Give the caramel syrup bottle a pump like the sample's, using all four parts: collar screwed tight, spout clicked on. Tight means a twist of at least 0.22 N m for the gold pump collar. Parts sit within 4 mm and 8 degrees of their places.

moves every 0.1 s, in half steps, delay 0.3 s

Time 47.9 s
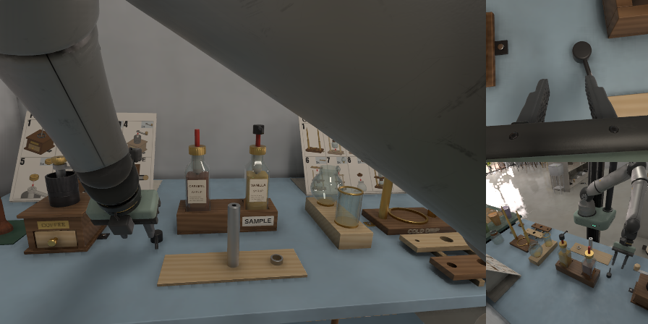C515 R446572380494582557600500509042e479474276

hold
R500504500
hold
hold
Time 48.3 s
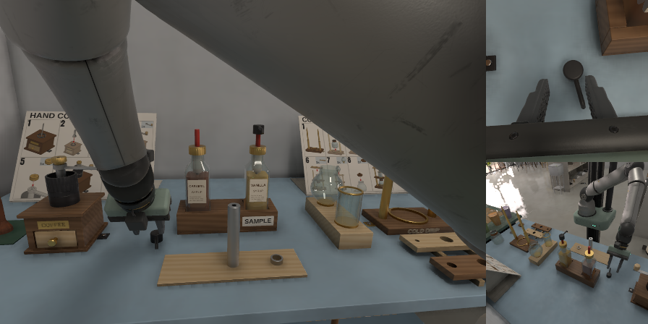C515 R448575386494582557599500511042e479473284

hold
R505512519500498500500
R509524536500496500500
R508532533
R501530517
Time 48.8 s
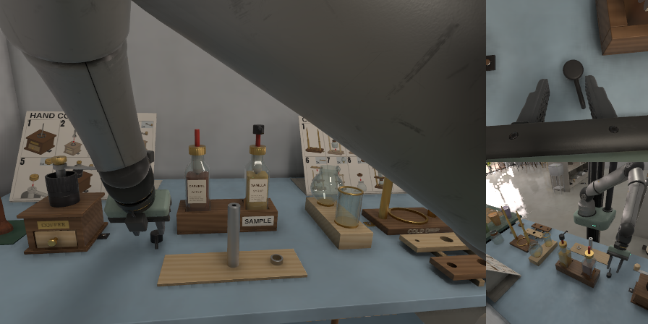C515 R448575386494582557599500511042e479473285

R499518509
R499506502
hold
R500500500500500500460
